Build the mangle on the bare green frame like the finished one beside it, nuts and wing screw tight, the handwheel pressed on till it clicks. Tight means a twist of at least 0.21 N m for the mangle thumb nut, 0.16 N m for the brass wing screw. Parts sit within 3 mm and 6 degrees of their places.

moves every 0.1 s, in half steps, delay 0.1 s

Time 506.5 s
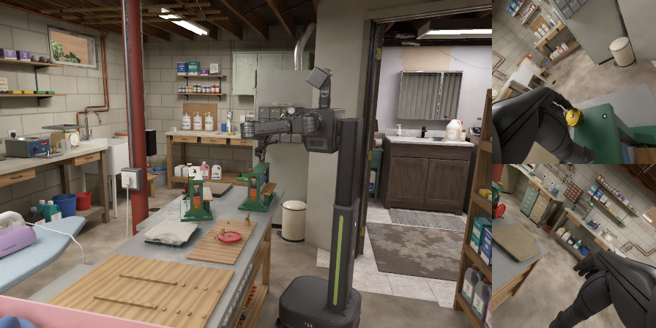C512 R554572884482598495403483517080t513493604i517586605m503585605r489586602l477585587e652540851 L528608795500600500526500403043t512498605i513423605m505464562r491466555l482467550e505551703

L496500500
hold
hold
hold
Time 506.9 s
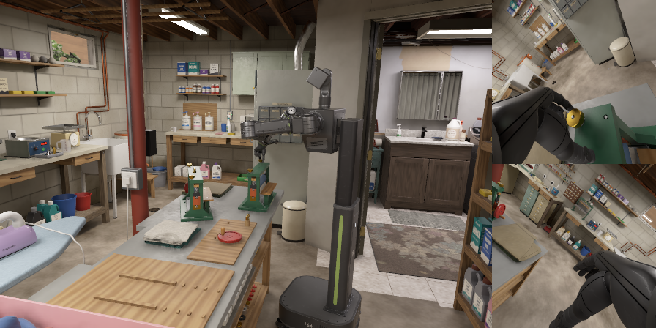C512 R555572884482598496403483517080t513493604i517586605m503585605r489586602l477585587e652540851 L527608795500600500526500403043t512498605i513423605m505464562r491466555l482467550e505551703

hold
hold
L522498486
L537498476
L538498466
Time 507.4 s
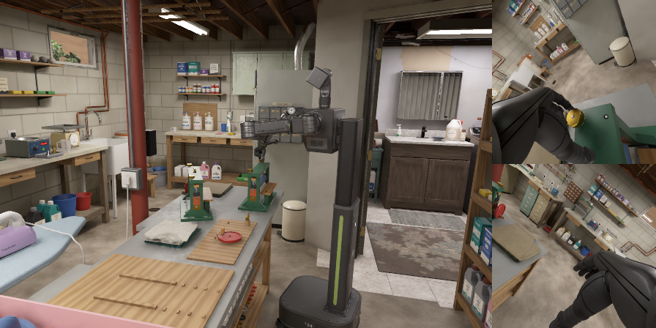C512 R555572884482598495403483517080t513493604i517586605m503585605r489586602l477585587e652540851 L528608795500600500526500403043t512498605i513423605m505464562r491466555l482467550e505551703

L526498461i500504501
L503498458i500507501
L480500460i499510502
L459500469i498512501
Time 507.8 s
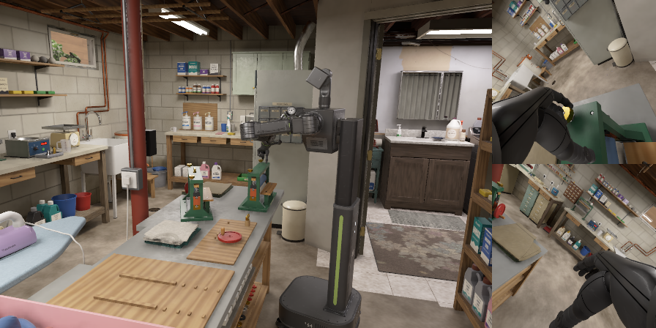C512 R555572884481598495403483517080t513493604i517586605m503585605r489586602l477585587e652540851 L533608791500600500526500403046t512498605i515416604m505464562r491466555l482467550e505552700

L447500484i495513501e494486479
L446502500i492513501
L454502517i488513501
L470504531i484512500
